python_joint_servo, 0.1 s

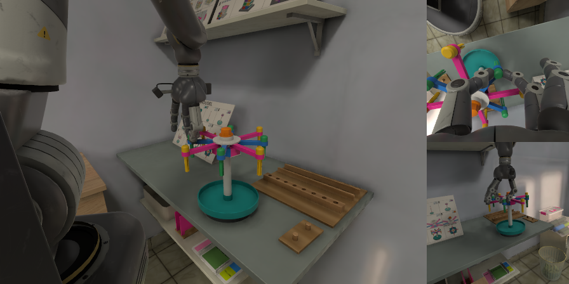R joints 73 10 49 116 -21 63 -56, 471 -191 248, 9 3 -100, 95 29 10, 14, tips 0 -19 175, 30 94 176, 0 18 177, -30 95 176. Torso joints 696. Base. Camera -177 -198 444, 94 -9 -33, -11 -99 -4
arm.servo_j([1.266, 0.166, 0.851, 2.027, -0.366, 1.097, -0.984])
arm.gripper.move(0.014)
arm.move_thumb(0.000, -0.019, 0.175)
arm.move_index(0.030, 0.094, 0.176)
arm.move_middle(0.000, 0.018, 0.177)
arm.move_ring(-0.030, 0.095, 0.176)
torso.move(0.696)
base.move(0.000, 0.000, 0.000)

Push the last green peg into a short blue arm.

arm.servo_j([1.266, 0.166, 0.851, 2.029, -0.364, 1.093, -0.983])
arm.gripper.move(0.000)
arm.move_thumb(0.000, 0.000, 0.166)
arm.move_middle(0.000, -0.011, 0.162)
